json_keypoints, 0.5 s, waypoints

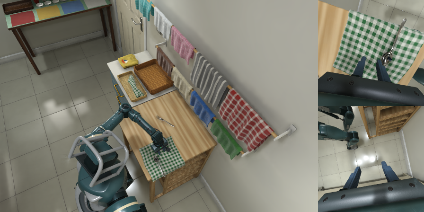R 331 -453 98, -1 34 -94, 100 0 -1, 60. L 445 69 62, 14 -12 -98, -99 -11 -13, 31. Base. Camera 76 -468 1510, 30 50 -81, 88 -48 3
{"right": {"points": [331.4, -494.6, 210.5, 290.7, -453.4, 98.1, 370.7, -453.4, 97.5]}, "left": {"points": [428.2, 83.3, 179.6, 420.1, 66.1, 58.4, 470.4, 71.5, 65.0]}, "base": [0.0, 0.0, 0.000]}

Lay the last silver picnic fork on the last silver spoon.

{"right": {"points": [331.3, -494.4, 210.4, 290.6, -453.4, 97.9, 370.6, -453.5, 97.4]}, "left": {"points": [529.5, 255.3, 177.4, 524.8, 218.0, 60.7, 573.5, 232.6, 65.2]}, "base": [0.0, 0.1, 0.000]}
